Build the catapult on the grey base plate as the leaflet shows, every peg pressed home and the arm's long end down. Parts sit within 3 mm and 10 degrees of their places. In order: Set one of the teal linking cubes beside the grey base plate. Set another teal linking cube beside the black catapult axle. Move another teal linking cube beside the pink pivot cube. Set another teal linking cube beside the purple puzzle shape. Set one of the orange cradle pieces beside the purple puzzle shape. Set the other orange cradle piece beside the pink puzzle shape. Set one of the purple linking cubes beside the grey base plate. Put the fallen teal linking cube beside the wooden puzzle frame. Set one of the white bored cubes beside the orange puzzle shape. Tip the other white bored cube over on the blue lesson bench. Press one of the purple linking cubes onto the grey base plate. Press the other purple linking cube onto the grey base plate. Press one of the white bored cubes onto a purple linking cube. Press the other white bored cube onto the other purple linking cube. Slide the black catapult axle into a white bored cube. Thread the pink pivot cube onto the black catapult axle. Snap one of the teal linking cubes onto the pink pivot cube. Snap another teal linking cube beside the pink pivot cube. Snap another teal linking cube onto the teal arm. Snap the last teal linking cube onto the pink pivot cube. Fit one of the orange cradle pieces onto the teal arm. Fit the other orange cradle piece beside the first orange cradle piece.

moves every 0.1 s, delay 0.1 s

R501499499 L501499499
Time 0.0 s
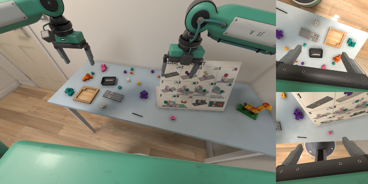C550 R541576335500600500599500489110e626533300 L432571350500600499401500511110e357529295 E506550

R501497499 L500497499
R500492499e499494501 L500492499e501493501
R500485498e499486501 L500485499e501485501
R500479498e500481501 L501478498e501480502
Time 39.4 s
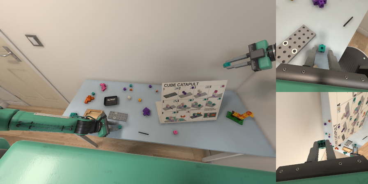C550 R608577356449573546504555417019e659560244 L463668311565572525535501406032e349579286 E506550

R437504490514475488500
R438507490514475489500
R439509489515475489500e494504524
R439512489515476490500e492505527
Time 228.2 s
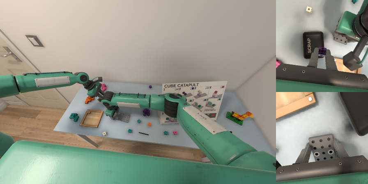C550 R455678338500600501527499596059e543604314 L438653360546589497493500400019e356563299 E506550

hold
hold
hold
R501497499
R501492499
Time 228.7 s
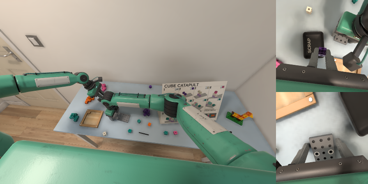C550 R455678338500600501527499596074e543604314 L438653360546589497493500400019e356563299 E506550

R501488499
R501487499
R501488499
R501493499
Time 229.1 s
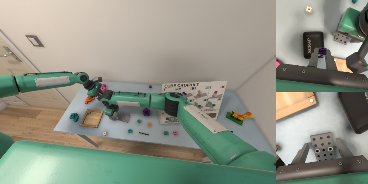C550 R455674338500600501527499596074e544603315 L438653360546589497493500400019e356563299 E506550

hold
hold
E504500
E520502
E549506
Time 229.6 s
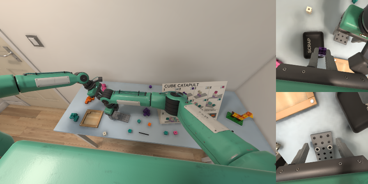C550 R455673338500600501528499596074e544602315 L438653360546589497493500400019e356563300 E506550

E582509
E613513
E634515
E644516
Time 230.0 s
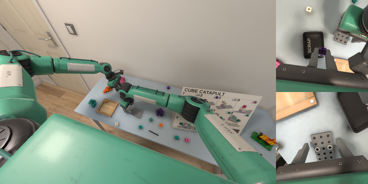C552 R488672347500600501554499584074e567602299 L479653372543589484464500407019e383562338 E523552

E642516
E627514
E602511
E567507
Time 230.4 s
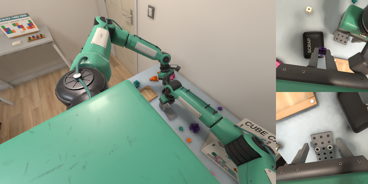C556 R556671332501600500593499538074e593600248 L563651359526589462417500444019e465561386 E558556

hold
hold
hold
hold
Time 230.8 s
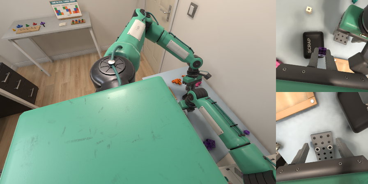C557 R578670317501600500599499516074e594600226 L590651341516589457407500465019e501560390 E571557

hold
hold
R498498497500499500460
R493494490500498500460
R486489482500497500460
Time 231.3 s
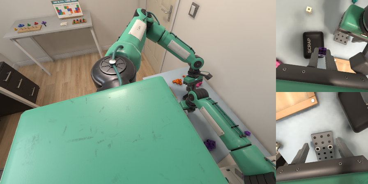C557 R577670316501600500599499516074e595600226 L591651341516589457406500465019e501560390 E572557

R478483473500495500500
R471479465500493500500
R468478461500491500500e515494480
R468477460500489500472
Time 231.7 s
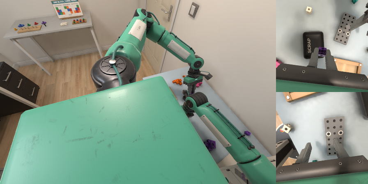C557 R567662304501600501597499525049e600600218 L591651341516589457406500465019e501560390 E572557

R467477460499488500500
R467477460499487500500
R467476460499487500500
R467477459499489500500
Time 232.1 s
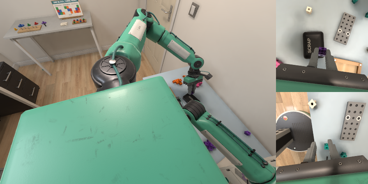C557 R553652287501600501591498542032e605597211 L591651341516589457406500465019e501560390 E572557

R467478461499490501500
R470480464499491501500
R477484471499494500500
R483488479500497500500
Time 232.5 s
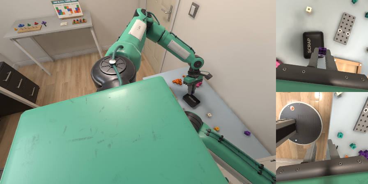C557 R540643271501600501584499554032e607595208 L591651341516589457406500465019e501561390 E572557

R491494489
R497498496
hold
hold
L501501493502508498500
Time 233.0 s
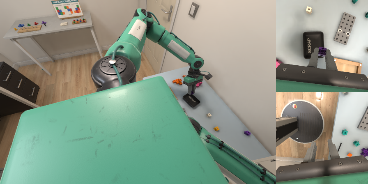C557 R537641268501600501583499556032e607595208 L591651341516589457406500465019e502561390 E572557

L503503487504516496500
L504505483506524494500
L504505481506530493500
L503505482506533492500e524502493
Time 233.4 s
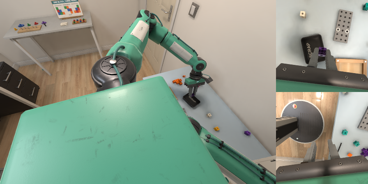C557 R537641268501600501583499556032e607595208 L592652337512590459401507487019e506562389 E572557

L502505484505534493500
L502504485504535493500
L502504485503535493500
L502504486503535493500
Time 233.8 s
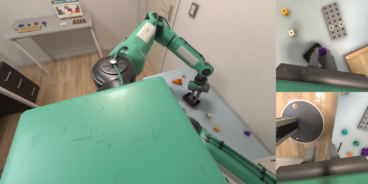C557 R537641268501600501583499556032e607595208 L593655330502592462409517538019e516563386 E572557

L503503487502535494500e523503490
L502503487500535494500e522502490
L502503488499535494500
L501503488499535495500
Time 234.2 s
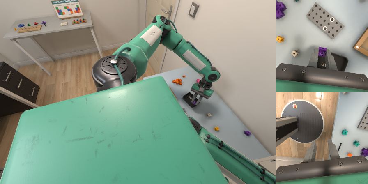C557 R537641268501600501583499556032e607595208 L595657324492593465443524579019e524565382 E572557

L501503488498535495500
L501503488497535496500
L502502488496535496500e519505488
L501503488495535496500e520504487
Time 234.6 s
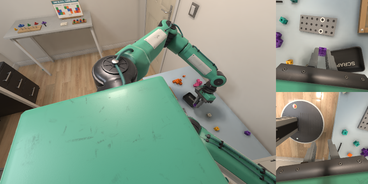C557 R537641268501600501583499556032e607595208 L595659320481593469493530595019e532568378 E572557

L501503489494535496500
L501503489493535497500
L502502489492535497500
L502502488491535497500e518508485
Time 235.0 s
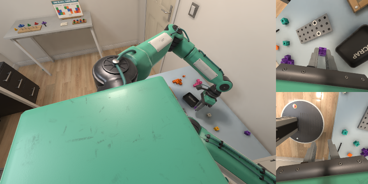C557 R537641268501600501583499556032e607595209 L596661316472592473537537585019e539571373 E572557

L501503488490534498500e517507485
L501502489489534498500e516509485
L502502489489534498500e516510484
L502502488488533499500e516510483
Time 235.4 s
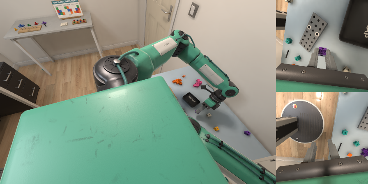C557 R537641268501600501583499556032e607595209 L597662310461589477578545543019e545574368 E572557

L501502487487533500500e516510482
L502502488485533500500e515510482
L502503488484532500500e514510482
L502503487484532500500
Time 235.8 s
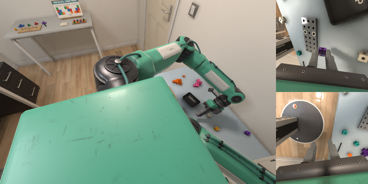C557 R537641268501600501583499556032e607595209 L598664306451585481587548490019e552578360 E572557

L502503487484532500500
L502502486483531501500
L502503486481530501500
L503504485481529502500e514510475
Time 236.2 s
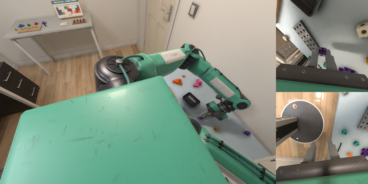C557 R537641268501600501583499556032e607595209 L599665300442580485570539440019e557583352 E572557

L503503485481528502500e515509474
L503503485483525502500e512510475
L503504485484522502500e510511476
L503503485485519501500e510509477
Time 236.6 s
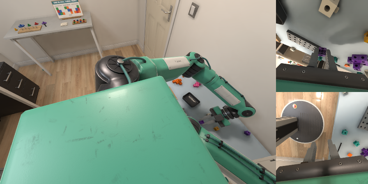C557 R537641268501600501583499556032e607595209 L601667294434575489537519409019e562588343 E572557

L503504486488515501500
L502509491492509501500
L500514496497504501500
L499510499499501500500
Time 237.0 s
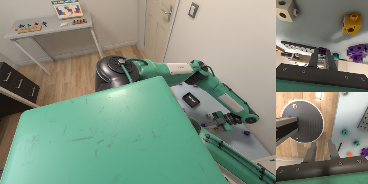C557 R537642268501600501583499556032e607595209 L602670289431572491516503401019e565592334 E572557

hold
hold
hold
hold
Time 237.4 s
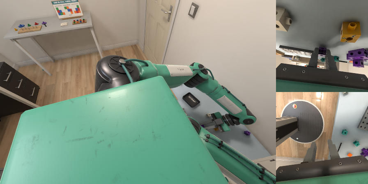C557 R537641268501600501583499556032e607595209 L602673289430571490514501401019e565593333 E572557

hold
L499501499
L499503499
L499503499
L499502499
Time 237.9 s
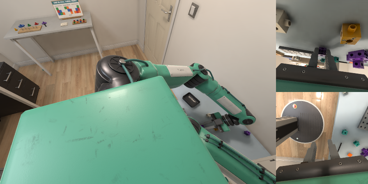C557 R537641268501600501583499556032e607595209 L602674289430571490514501401019e565594332 E572557

L499502499
L499502500
L499499499
hold
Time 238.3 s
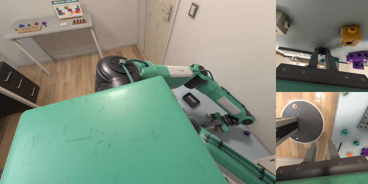C557 R537641268501600501583499556032e607595209 L603675289430571490514501401019e566594332 E572557

hold
L499499500
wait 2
L499499500500501500513
hold
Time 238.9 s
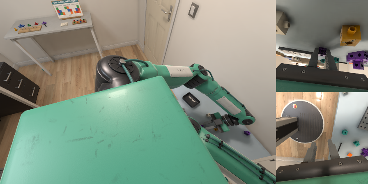C557 R537641268501600501583499556032e607595209 L602675289430571490514501401019e565594332 E572557

L499499499
hold
R504498495500501500500 L503494499
R513495487500503500500 L510484500
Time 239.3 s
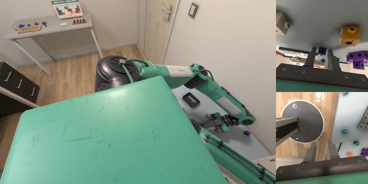C557 R537641268501600501583499556032e607595209 L602675289430571491514501401032e565594332 E572557

R523491477500506500500 L510475502504495498500
R533488467500509500500 L502469505512488496500
R538486463500512500500 L494467508517482494500e494473532
R540486461500514500500 L490468509520477493500e490472535
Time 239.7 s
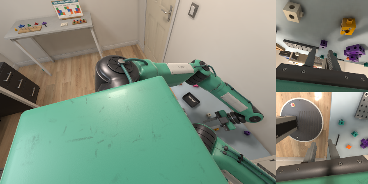C557 R546638259500600501588499548032e612592195 L605666290433574491522508403032e565589336 E572557

R541486461499516500500 L488471509521474492500e488474533
R541486461499517500500 L488474509521473492500
R540485461499517500500 L488475510519471492500
R540485461499517500500 L488477509518471492500
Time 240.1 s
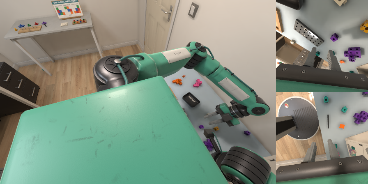C557 R565632242500600501596500526032e616586166 L601653294446584493557531424032e560576352 E572557

R540486462499515500500 L488478510517470491500
R539487463500513500500 L488480510516470491500e483480522
R533488468500510500500 L488481510514469491500e483480520
R525490476499506500500 L488481510513469491500e482482519
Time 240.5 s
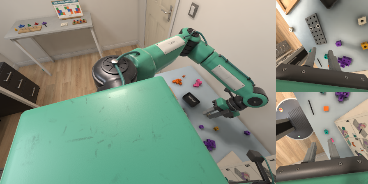C557 R582626225499600501600501503032e612578138 L596644299461592495587536466032e552567363 E572557

R515494486499503499500 L488482510512468491500e481484518
L488483511510468491500e481483517
L488483511509467490500
L488484510508467490500
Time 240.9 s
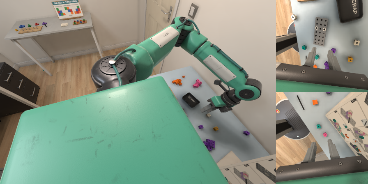C557 R590624218500600500600500497032e608574128 L592636303476597497596524517032e543560372 E572557

L488484509506467490500
L488486509505467490500
L488486510504467490500
L489487510503467489500e477492513
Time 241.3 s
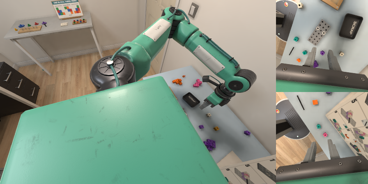C557 R590623218500600500600500497032e608574128 L587629308492600499577507563032e533555379 E572557

L489488510501467489500
L489490509500468490500
L489492508499471490500
L491493507498474491500
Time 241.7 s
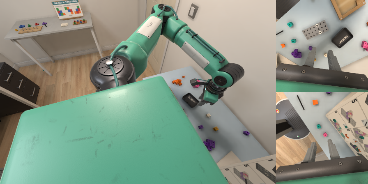C557 R590625218500600500600500497032e608575128 L583625312508600502538495592032e522554384 E572557

L492495507497476492500
L492498506497479492500
L493499505497482493500
L494501504497485494500e488503505
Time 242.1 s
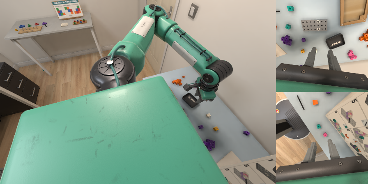C557 R590625218500600500600500497032e608575128 L579623315520598503502496600032e513556388 E572557

L496501503498490496500e493500501
hold
L499499500500499500500
hold
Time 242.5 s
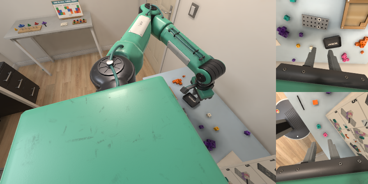C557 R590623218500600500600500497032e609574128 L578623317526597504486500599032e509555389 E572557

hold
L499499499
hold
B500501501
B501502505
B501504511
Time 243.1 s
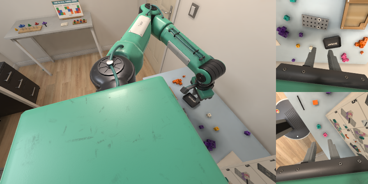C557 R590623218500600500600500497032e608574128 L578623317525597504486500599032e509555389 E572557

B501506516
B502509522
B503511527
B503513533
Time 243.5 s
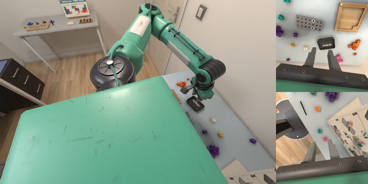C557 R590623219500600500600500497032e607574126 L578623317525597504486500599032e511555389 E572557

B503516538
R499499500 B504518543
B504519547
B505521552
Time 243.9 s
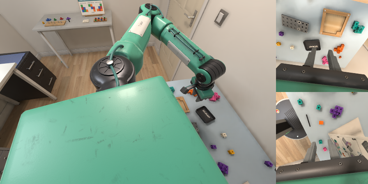C557 R590623219500600500600500497032e608574128 L578623317525597504486500599032e509555389 E572557

B505523557
B505525561
B505526565
B505528568
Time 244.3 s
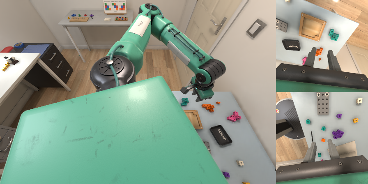C557 R590623218500600500600500497032e606574124 L578623317525597504486500599032e513555387 E572557

B505529572
B506530574
B506531577
B506533580
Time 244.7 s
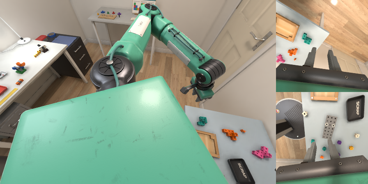C557 R590623218500600500600500497032e605574122 L578623317525597504486500599032e514555387 E572557

B506533581
B506533583
B506534584
B506535584
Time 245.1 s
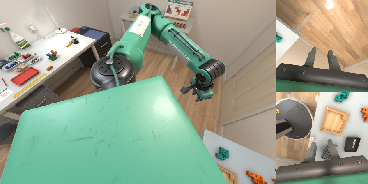C557 R590623218500600500600500497032e605574122 L577623317525597504486500599032e514555386 E572557

B506535585
B506535586
B506534585
B506534584
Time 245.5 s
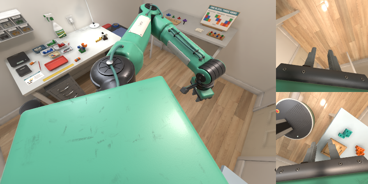C557 R590623218500600500600500497032e608574128 L577623317525597504486500599032e509555389 E572557

B506534584
B506533582
B506532579
B506532578
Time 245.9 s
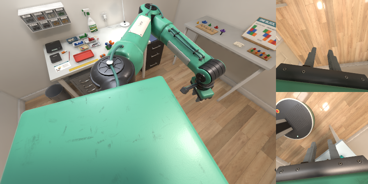C557 R590623218500600500600500497032e605574122 L577623317525597504486500599032e514555386 E572557

B506531575
B506529572
B505528569
B505527566
